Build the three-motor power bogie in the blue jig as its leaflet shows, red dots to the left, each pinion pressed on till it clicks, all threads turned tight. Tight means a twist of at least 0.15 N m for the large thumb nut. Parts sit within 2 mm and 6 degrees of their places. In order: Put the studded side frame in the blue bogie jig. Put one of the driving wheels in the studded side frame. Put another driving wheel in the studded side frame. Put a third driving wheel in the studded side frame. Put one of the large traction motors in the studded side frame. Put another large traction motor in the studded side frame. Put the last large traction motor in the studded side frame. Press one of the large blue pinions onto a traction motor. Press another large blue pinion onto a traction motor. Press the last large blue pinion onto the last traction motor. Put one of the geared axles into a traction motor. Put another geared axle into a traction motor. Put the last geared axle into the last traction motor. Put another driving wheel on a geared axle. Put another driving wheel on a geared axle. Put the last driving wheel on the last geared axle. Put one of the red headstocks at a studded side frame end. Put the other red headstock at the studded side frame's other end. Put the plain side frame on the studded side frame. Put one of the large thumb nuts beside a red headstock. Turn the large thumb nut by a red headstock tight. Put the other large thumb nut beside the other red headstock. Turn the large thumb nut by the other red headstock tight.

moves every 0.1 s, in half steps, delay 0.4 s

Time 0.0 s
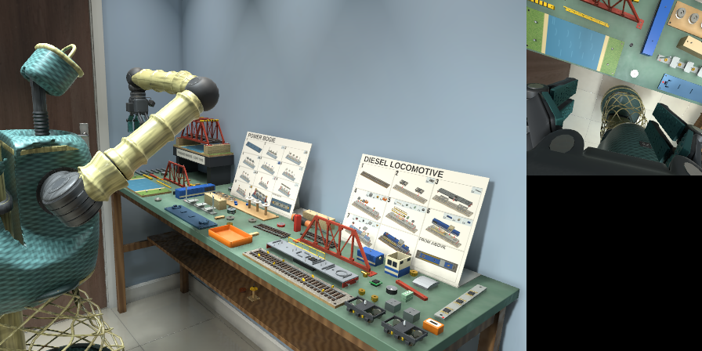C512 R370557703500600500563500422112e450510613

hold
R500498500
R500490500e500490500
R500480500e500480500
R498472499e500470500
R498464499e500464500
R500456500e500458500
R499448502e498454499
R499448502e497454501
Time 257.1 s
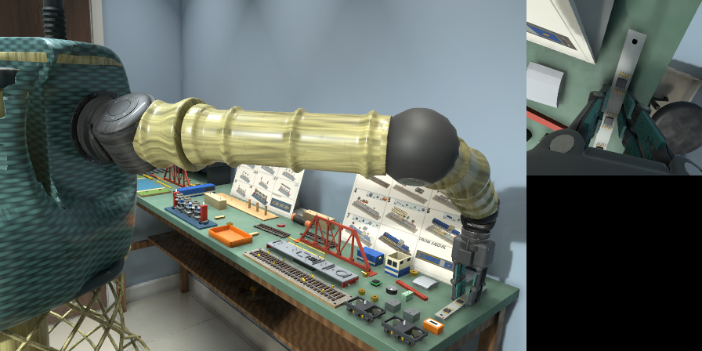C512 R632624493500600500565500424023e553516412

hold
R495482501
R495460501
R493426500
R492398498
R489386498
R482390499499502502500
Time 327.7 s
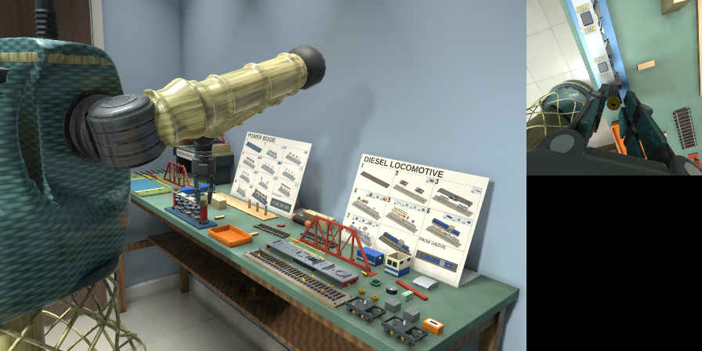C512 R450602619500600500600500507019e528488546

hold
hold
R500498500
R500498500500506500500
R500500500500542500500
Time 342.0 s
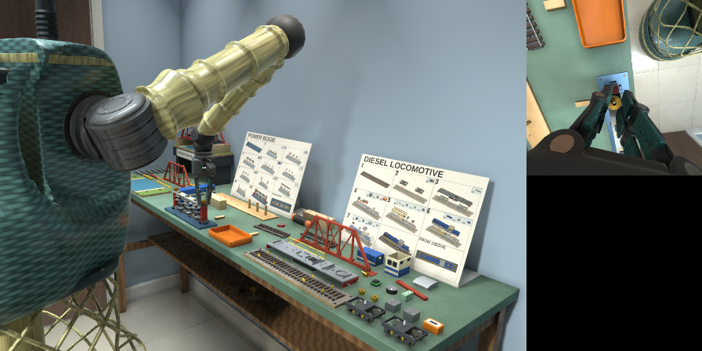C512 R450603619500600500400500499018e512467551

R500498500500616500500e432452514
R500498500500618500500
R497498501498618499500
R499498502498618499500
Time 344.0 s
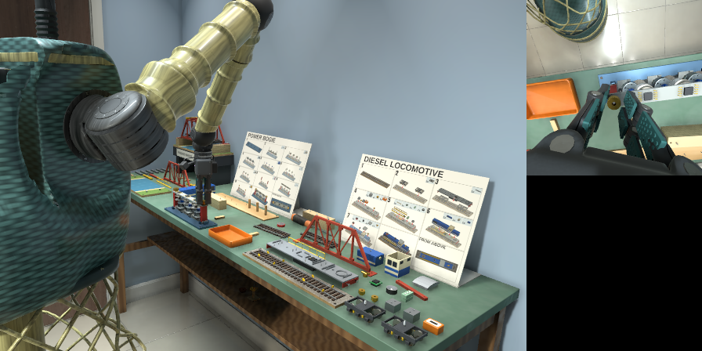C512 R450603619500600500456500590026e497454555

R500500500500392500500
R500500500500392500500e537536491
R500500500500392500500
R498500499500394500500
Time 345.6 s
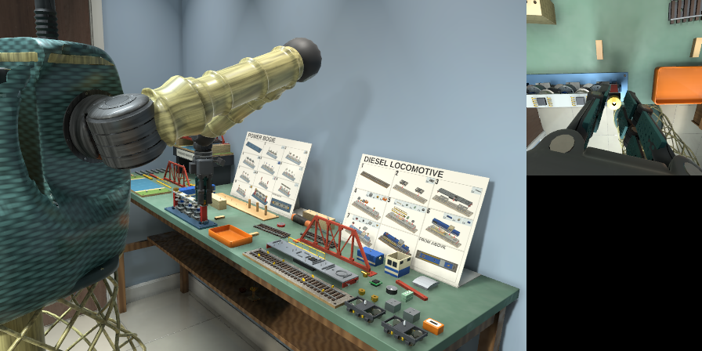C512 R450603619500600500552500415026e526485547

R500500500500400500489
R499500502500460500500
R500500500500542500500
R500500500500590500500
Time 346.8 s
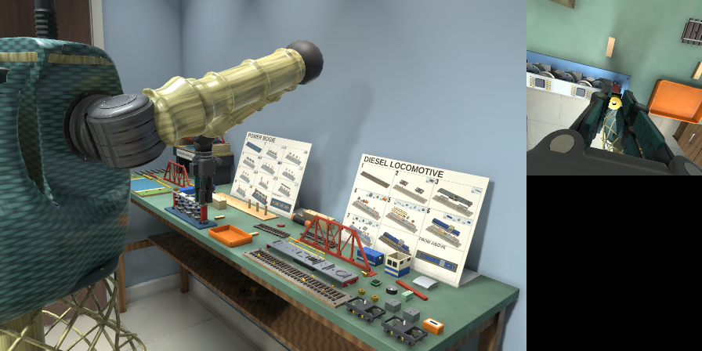C512 R450603619499600500540500408018e526484547

R498500499501604498500e474466508
R500500500500602500500
R499500502500602500500
R499500502500604500500
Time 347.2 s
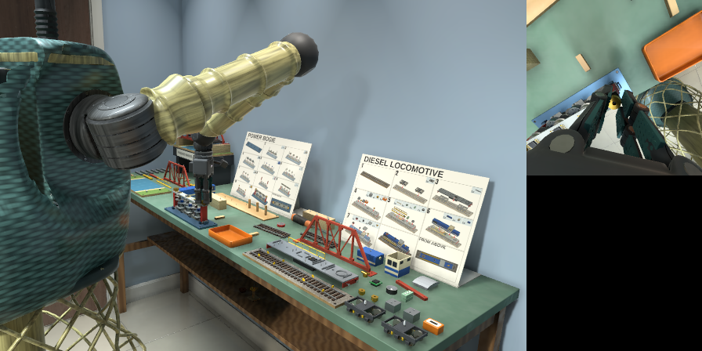C512 R450603619500600500455500411018e522479548

R499500502500608500500e465460510
R500500500500608500500
R498500499500606500500
R500500500498606499500
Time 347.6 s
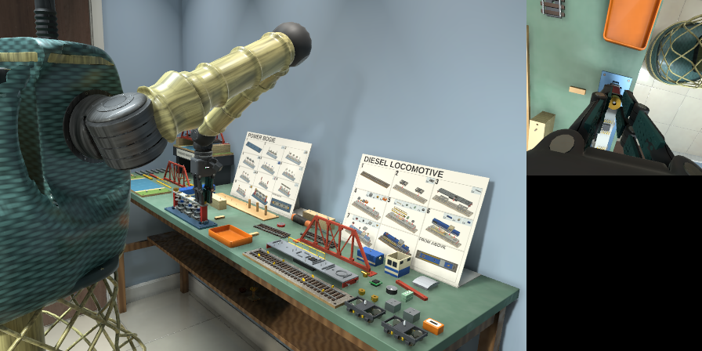C512 R450603619500600500409500459018e517472550

R500500500498608499500
R500500500501608498500
R498500499501610498500e435450513
R497500501498612499500
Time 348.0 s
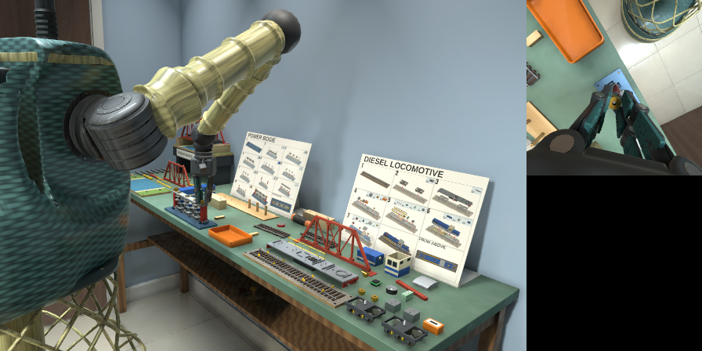C512 R450603619499600500412500548018e509464552

R499500502498616499500
R499500502500616500500e418454515
R498500499500618500500
R498498499499604497500
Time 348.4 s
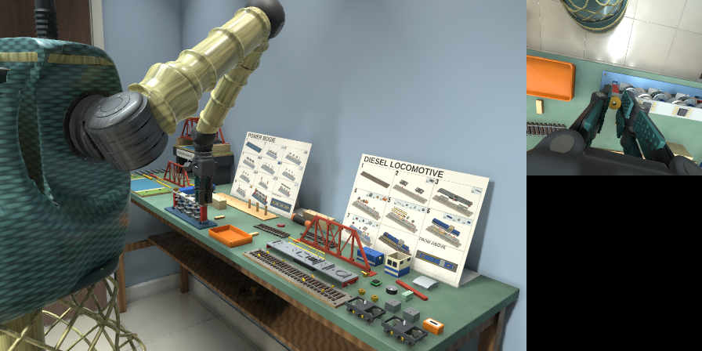C512 R450603619500600500467500594018e496454555

R499498502499558497500
R499498502500518500500
hold
R500498500500498500500
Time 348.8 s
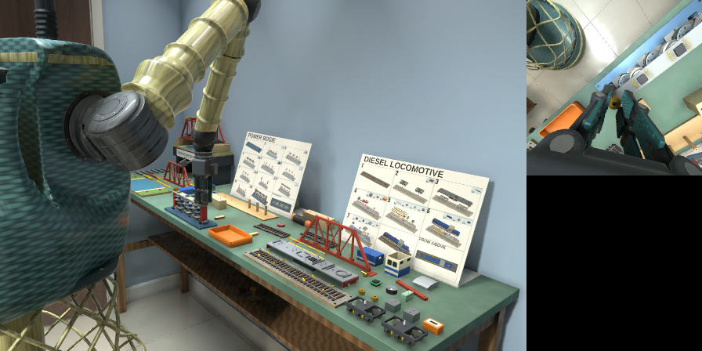C512 R450603619500600500554500584018e479445557

hold
hold
hold
hold
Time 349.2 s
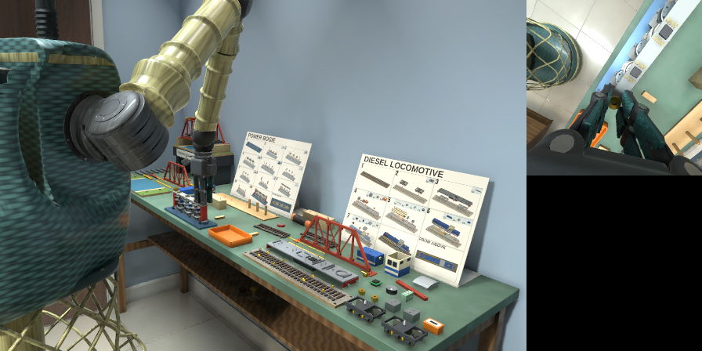C512 R450603619500600500556500583018e477445558

R498498499500452500508
R498498499500404500500
R500498500500388500500
R500498500500388500500
R499498502500388500500e572542486
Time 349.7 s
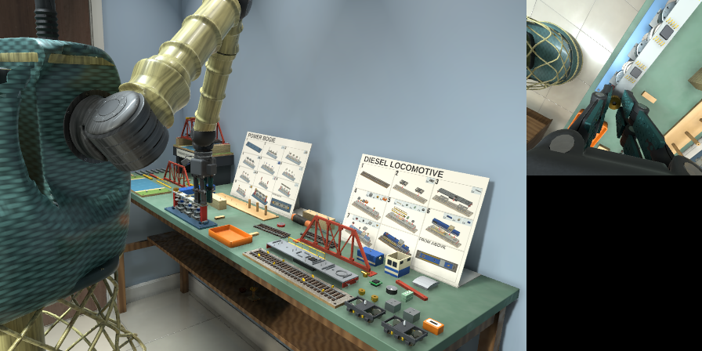C512 R450603619500600500544500590018e480446557

R499498502500388500500
R500500500499388502500
R501502498499388502500e556544486
R501502498502390501500
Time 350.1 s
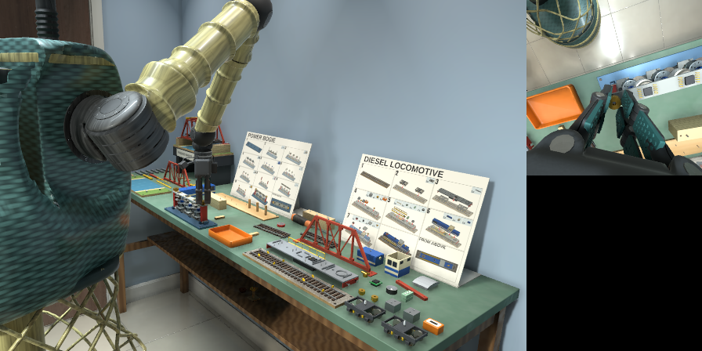C512 R450603619501600500461500592026e497454554

R498498499500394500500
R498500499500394500500
R499500502500394500500
R500502500500394500500
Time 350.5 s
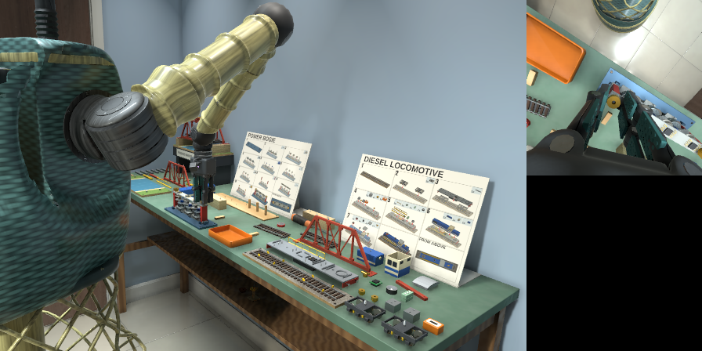C512 R450603619500600500409500542026e509464552

R500500500500394500500
R498500499500394500500
R498500499500396500500
R500500500500398500500
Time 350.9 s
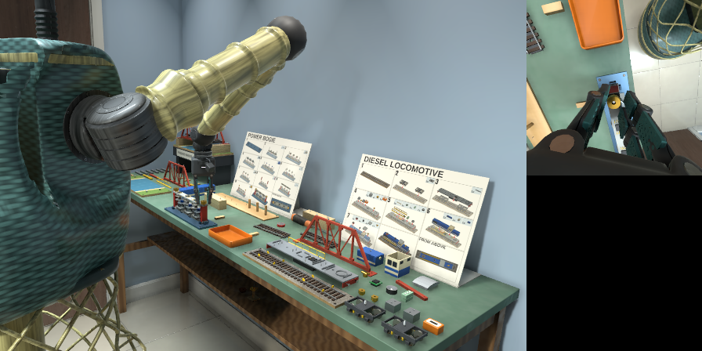C512 R450603619500600500407500463026e517473550

R500500500500398500500
R500500500500398500500
R499500502498398499500
R499500502498398499500
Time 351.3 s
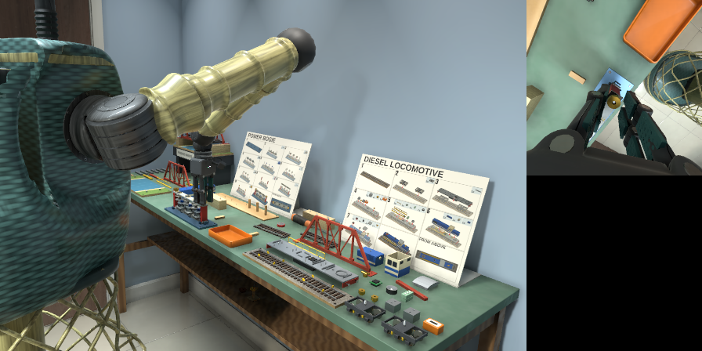C512 R450603619500600500471500404026e523479548

R498498499500398500500
R499500497500400500500
R500500500500398500500
R499500502500400500489
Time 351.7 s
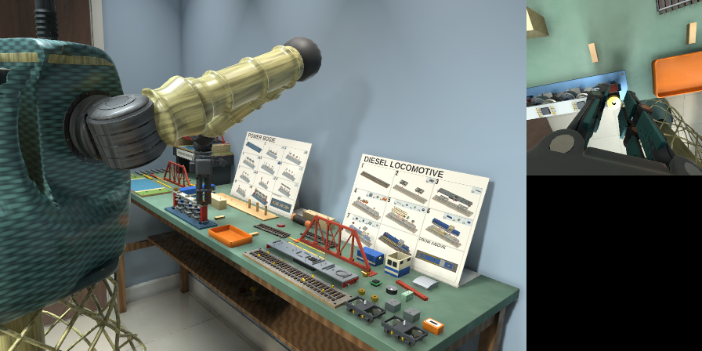C512 R450603619500600500546500411026e526485547

R499500502500460500500
R498500499500542500500
R498500499500588500500
R498500499500602500500
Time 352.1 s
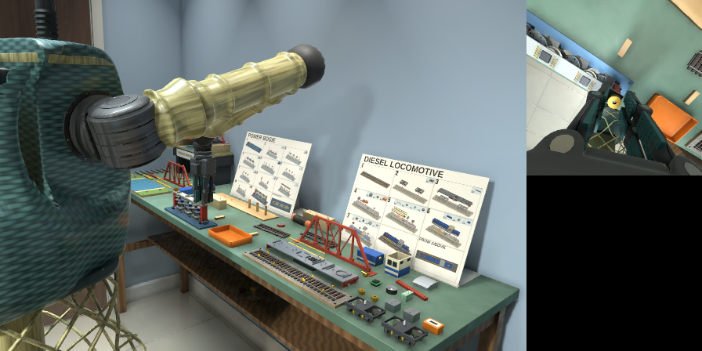C512 R450603619500600500595500468026e529489546

R500500500500604500500
R500500500500604500500
R500500500500604500500
R500498500500606500500
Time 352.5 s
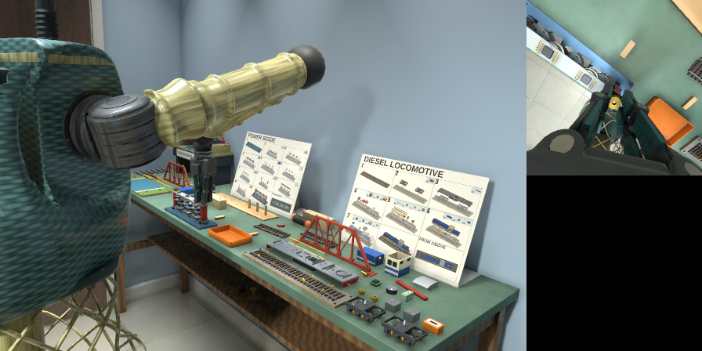C512 R450603619500600500574500433018e527486547

R498498499500606500500
R498498499500604500500e478466506
R498498499500604500500
R500500500500604500500
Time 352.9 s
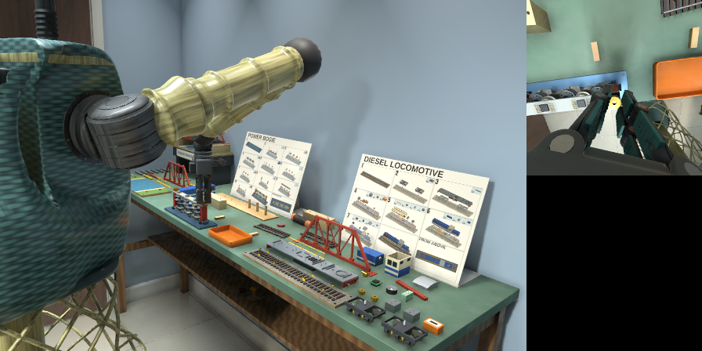C512 R450603619500600500494500400018e524482548

R500500500500604500500
R500498500498606499500
R498498499498606499500
R498498499501604498500
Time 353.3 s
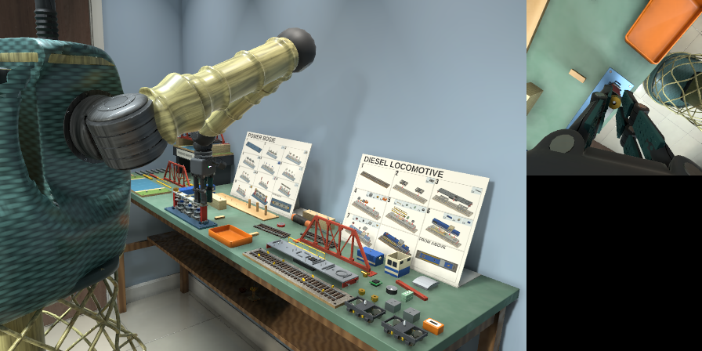C512 R450603619499600500425500434018e519475549

R498498499501604498500
R500498500500606500500e455458511
R500500500500608500500
R499498502500610500500
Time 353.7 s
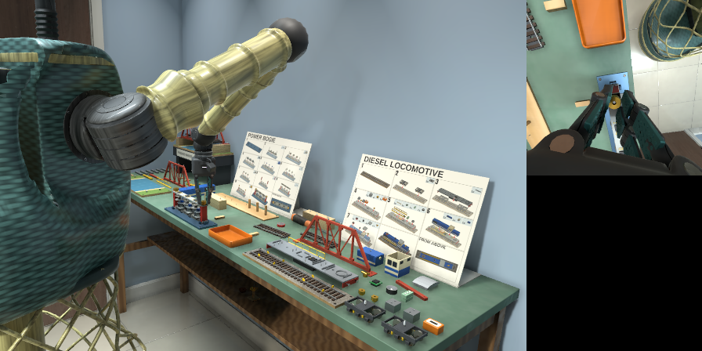C512 R450603619500600500400500498018e513468551

R497498501498612499500
R498498499498610499500
R498498499500610500500e428454514
R498498499500610500500
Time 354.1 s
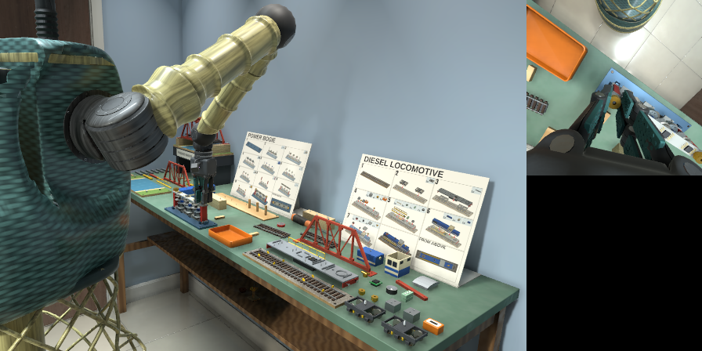C512 R450603619500600500438499578018e503459553

R500498500498606499500
R499498502498572499500
hold
R500498500501504498500
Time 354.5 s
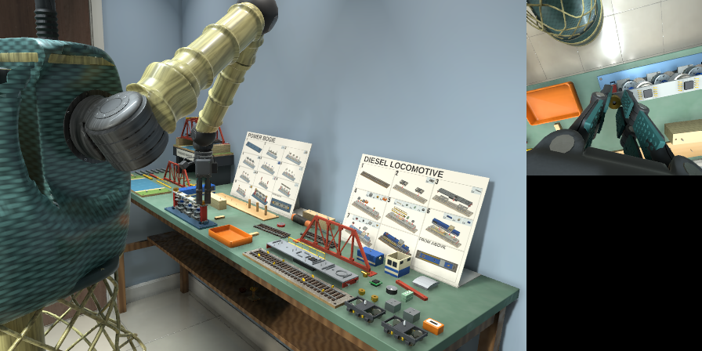C512 R450603619499600500517500599018e489449556

hold
R498498499500500500500
R498498499500500500490
hold
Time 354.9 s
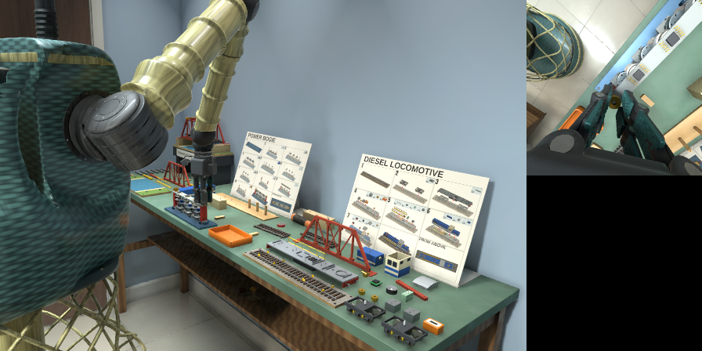C512 R450603619500600500547500588018e482446557

hold
hold
hold
R499498502500514500500
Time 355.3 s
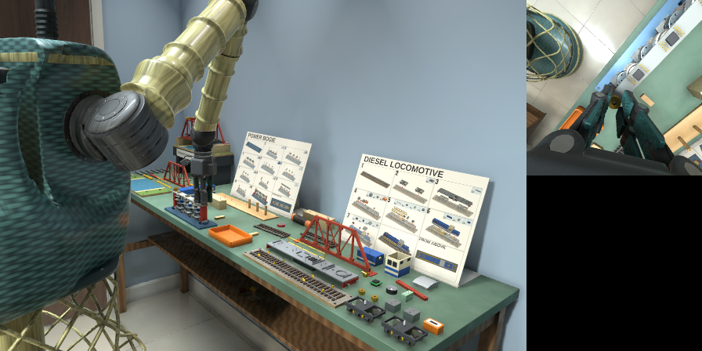C512 R450603619500600500547500588018e481446557

R499498502500534500500
R500498500500542500500
R498498499500540500500
R498498499500534500500
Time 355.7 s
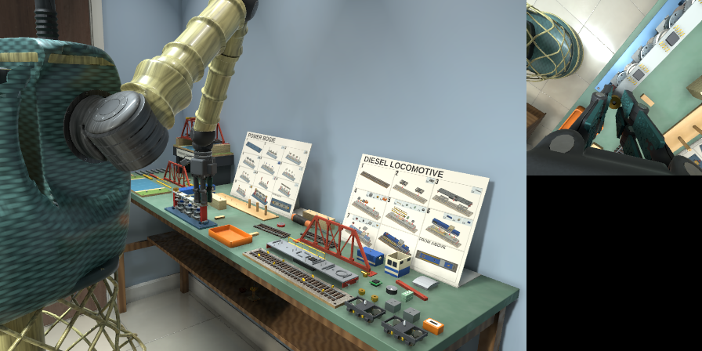C512 R450603619500600500554500584018e481446557

R498498499500530500500
R498498499500520500500
hold
hold
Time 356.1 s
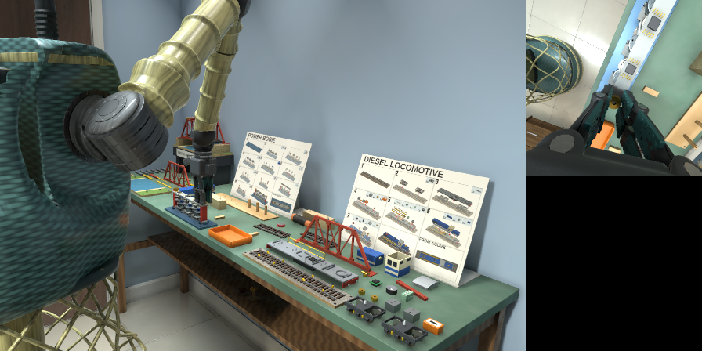C512 R450603619500600500573500568018e475444558

R499498502500510500500
R499498502500518500500
R499498502500520500500e480494502
R499498502500518500500
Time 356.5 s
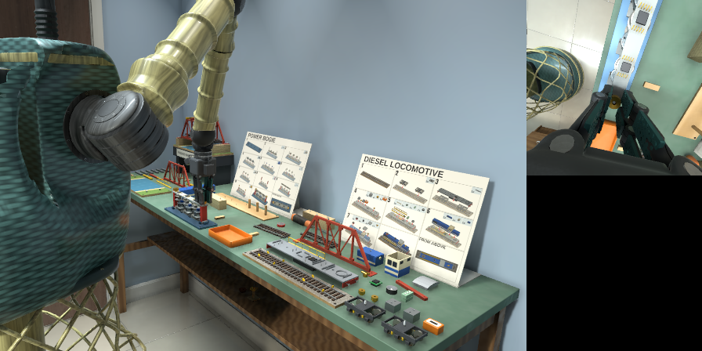C512 R450603619500600500579500562018e473443558

R499498502500516500500e472492505
R500498500500514500500
hold
hold
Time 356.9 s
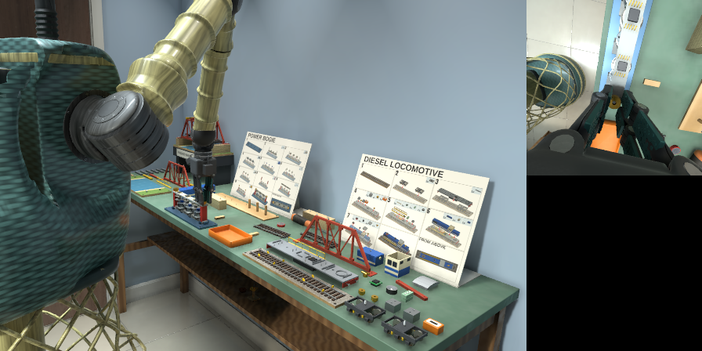C512 R450603619500600500586500551018e470442559

R497498501500502500510
hold
hold
R500500500
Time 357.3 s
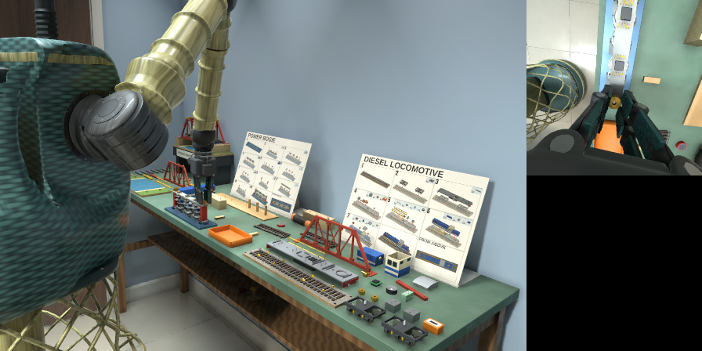C512 R450603619500600500588500547018e468441559

R501498498
R501482498
R498462499500500500532
R493432496500494500500
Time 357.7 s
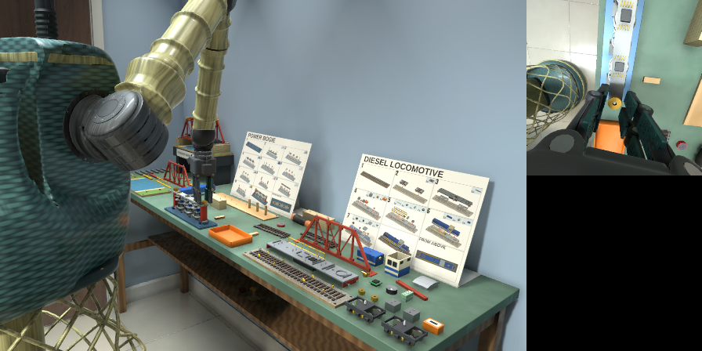C512 R449603619500600500589500546028e467441559

R488408489500484500500
R480394482500470500500
R473396478500460500500e520446429
R478420483500466500500
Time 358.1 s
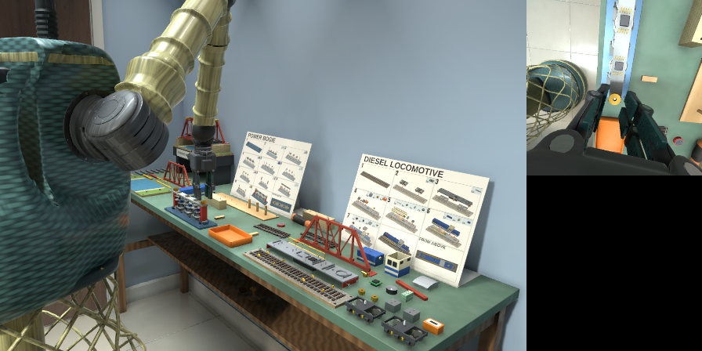C512 R449594619500600500588500548044e468436554

R485450489498480499500
R493476496
hold
R500500500499498502500
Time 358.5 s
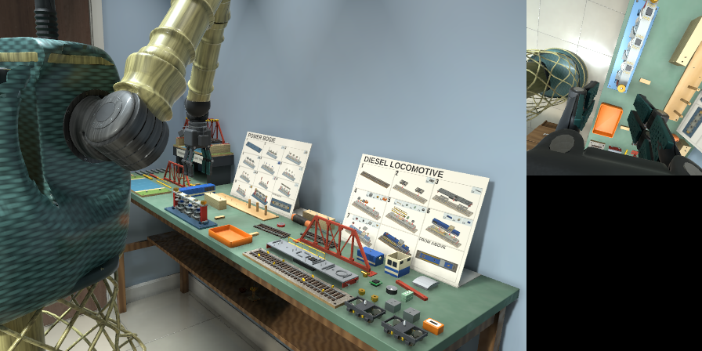C512 R444573615500600501574499567060e472425540

hold
R500500500500500500500
hold
hold
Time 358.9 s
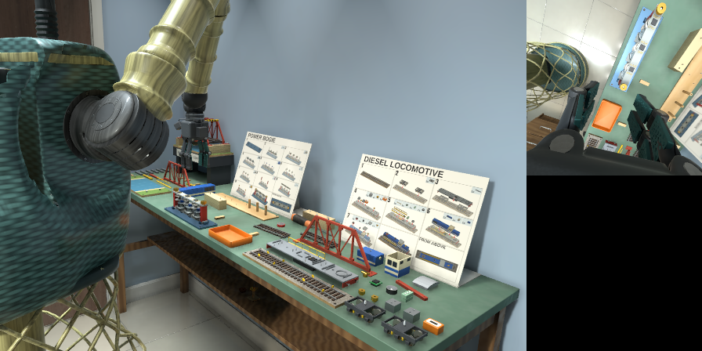C512 R444570614500600500571500571060e473424538

hold
hold
hold
hold
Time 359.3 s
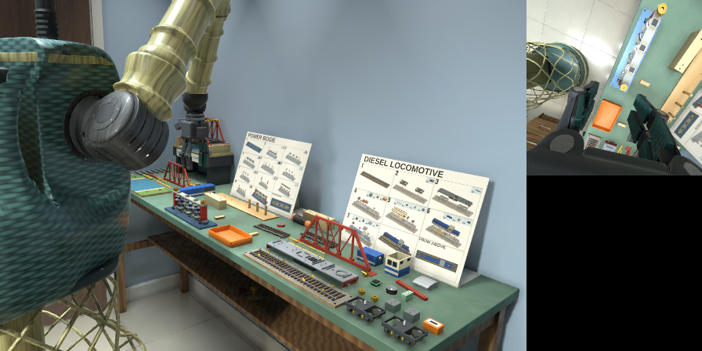C512 R444570614500600500571500570060e473424538

hold
hold
hold
hold
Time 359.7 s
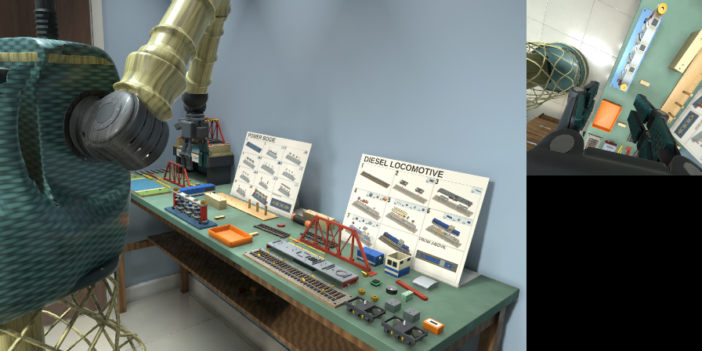C512 R444570614500600500571500570060e473424538

hold
hold
hold
hold
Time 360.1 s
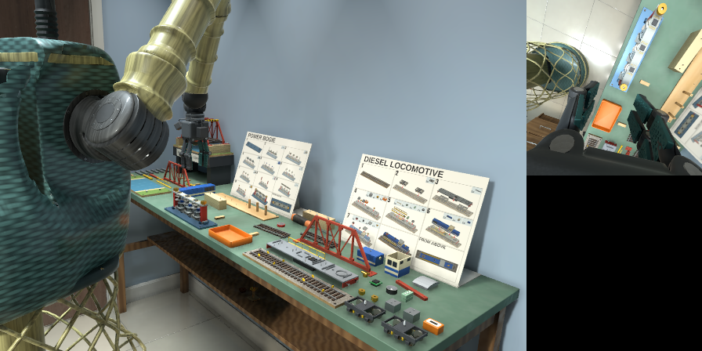C512 R444570614500600500571500570060e473424538

done
